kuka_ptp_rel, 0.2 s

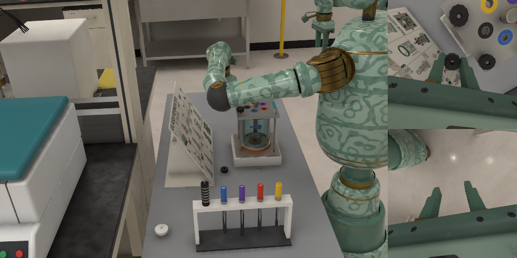R joints 114 75 -103 116 -120 114 -57, 389 -368 342, 0 0 -100, 87 -49 0, 44. L joints 75 42 -70 98 119 -111 -7, 482 183 258, -1 -17 -99, -99 11 -1, 28. Torso joints 400. Base. Camera -481 1296 982, 63 -60 -50, -72 -70 -6

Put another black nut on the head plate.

L: PTP_REL {A1 5.52, A2 -3.03, A3 -2.16, A4 3.69, A5 4.63, A6 -2.02, A7 8.84}
L: GRIP(0.0)
